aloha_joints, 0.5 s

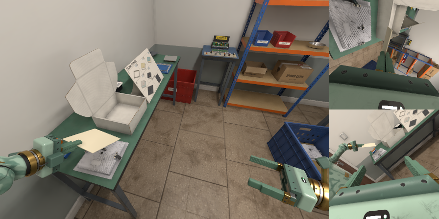R joints -32 40 22 123 -78 66 -77, 321 -264 231, 48 85 -19, 78 -52 -35, 110. L joints -32 51 21 134 63 -45 -76, 395 336 221, 79 -31 -53, 50 -19 85, 1. Torso joints 403. Base. Camera 128 3 647, 74 3 -67, 4 -100 0
[-0.565, 0.891, 0.365, 2.347, 1.105, -0.789, -1.322, 0.01, -0.562, 0.698, 0.392, 2.142, -1.358, 1.144, -1.340, 1.00, 0.403, 0.000, 0.000, 0.000]

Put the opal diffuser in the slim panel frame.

[-0.566, 0.894, 0.366, 2.342, 1.111, -0.783, -1.328, 0.00, -0.560, 0.699, 0.388, 2.145, -1.362, 1.139, -1.334, 1.00, 0.403, 0.020, -0.100, 0.081]
